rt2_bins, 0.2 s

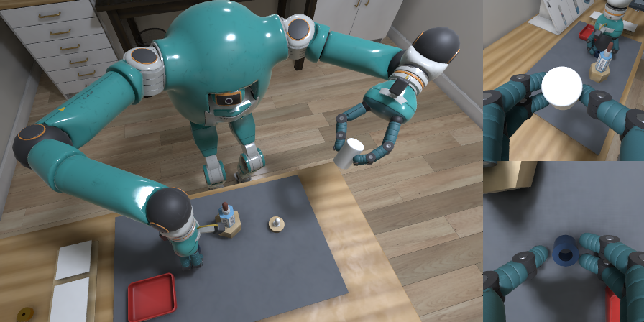R 549 -246 869, 0 0 -100, 98 -21 0, 31, tips 0 -24 145, 12 24 147, -12 23 146. L 551 102 1096, 35 -79 -51, -92 -40 0, 25, tips 0 21 145, 12 -21 146, -12 -21 146. Base. Camera 744 -187 1496, -52 18 -84, 35 94 -1

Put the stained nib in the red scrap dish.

0 128 128 133 128 128 124 191 128 128 128 128 128 128 128 128 128 128 128 128 128 128 128 235 128 128 128 128 128 128 128 128 128 128 128 128
